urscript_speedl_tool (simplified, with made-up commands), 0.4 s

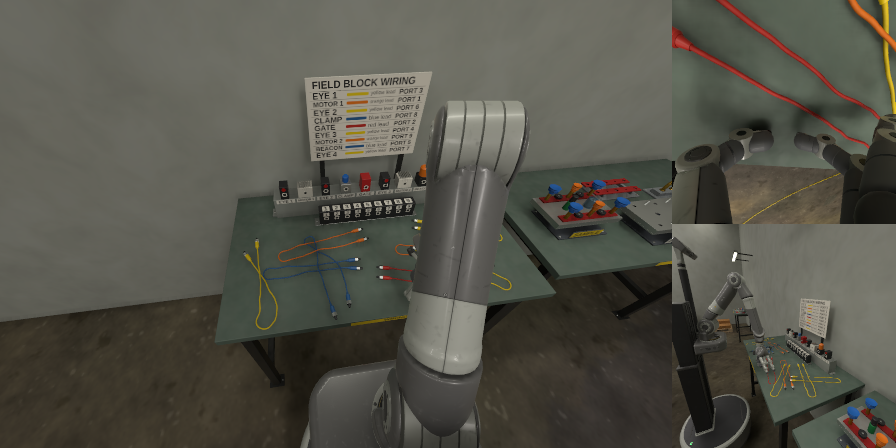R 311 806 432, 21 98 4, 90 -21 38, 24, tips 0 -25 158, 30 122 159, 0 23 160, -30 124 157. Base. Head -8 47. Camera 815, 0 73 68, 100 0 0

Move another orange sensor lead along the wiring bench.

speedl(in_tool([0.039, -0.026, -0.084, 0.01, 0.04, -0.19]), a=5)
rq_move(213)
set_thumb([0.000, 0.000, 0.000])
set_index([0.000, 0.000, 0.000])
set_middle([0.000, 0.000, 0.000])
set_ring([0.000, 0.000, 0.000])
set_base([0.000, 0.000, 0.000])
set_head([0.00, 0.00])
